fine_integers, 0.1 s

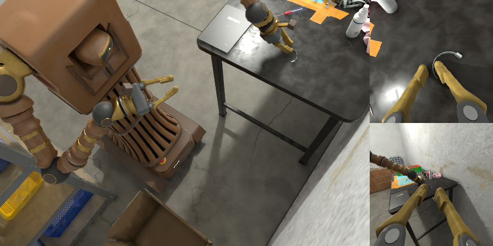R 399 50 991, 49 87 -2, 80 -46 -37, 18. L 553 501 768, 54 27 -80, 44 -90 0, 17. Camera 791 -197 1681, -37 23 -90, 78 60 -17
39856,4995,99087,-16587,-5806,-12974,1800,55290,50088,76774,-27741,-6393,-9309,1657

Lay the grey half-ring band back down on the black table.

39933,5007,99072,-16590,-5802,-12966,1800,55438,49847,77494,-27781,-6366,-9281,1800
